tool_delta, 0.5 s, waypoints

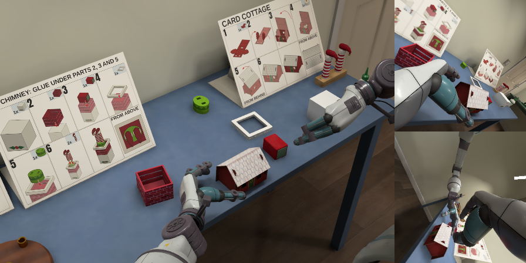R 280 830 967, -69 71 14, -51 -35 -79, 27, tips 21 25 153, 22 90 154, 9 55 93. L 70 957 930, 74 30 60, 63 0 -78, 115, tips 22 10 153, 30 -126 155, 6 -126 154. Base. Camera 1021, 0 64 77, 100 0 0

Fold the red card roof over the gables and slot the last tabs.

R500500500500500500500t500500500i500500500m500500500 L559554459500500500499t500500500i500499500m500500500 B500500500
